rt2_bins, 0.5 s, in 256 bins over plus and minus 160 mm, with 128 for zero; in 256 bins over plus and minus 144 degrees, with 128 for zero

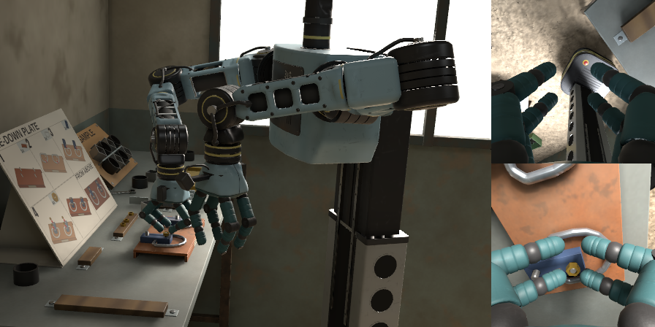R 356 -59 35, 0 0 -100, -81 59 0, 13, tips 19 -15 109, 19 15 109, -19 14 109, -19 -15 109. L 341 337 171, -1 1 -100, 47 -88 -1, 33, tips 19 25 131, 19 -25 131, -19 -25 131, -19 25 131. Base. Camera 591 1291 546, -28 -93 -24, -96 28 4

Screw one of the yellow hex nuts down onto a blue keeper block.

0 136 127 127 128 128 157 226 128 128 128 128 128 128 128 128 128 128 128 128 128 128 128 128 128 128 179 128 128 128 128 128 128 128 128 128 128 128 128 128 128 128
